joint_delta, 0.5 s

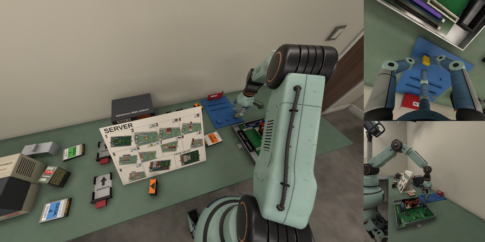R joints 32 43 84 4 48 -122, 483 -305 62, 0 0 -100, 3 100 0, 28, tips 0 -22 146, 19 11 147, -19 11 146. Torso joints 300. Base. Camera 43 189 695, 59 -17 -79, -27 -96 0

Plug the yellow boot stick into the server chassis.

R499513502501485499499t500502500i498499500m502499500 B500500500
